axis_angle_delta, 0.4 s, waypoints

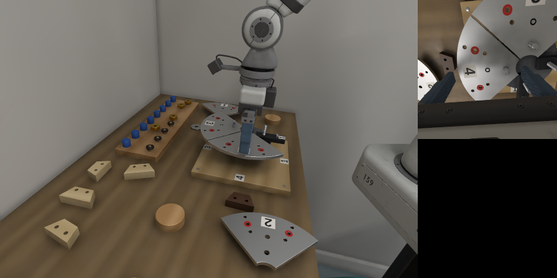R 430 -136 119, -1 0 -100, -32 -95 0, 110. Base. Camera 575 338 388, -10 -86 -51, -99 9 6

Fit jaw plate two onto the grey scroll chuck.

position: 0.0 4.2 2.3
base: 0.0 0.0 0.0
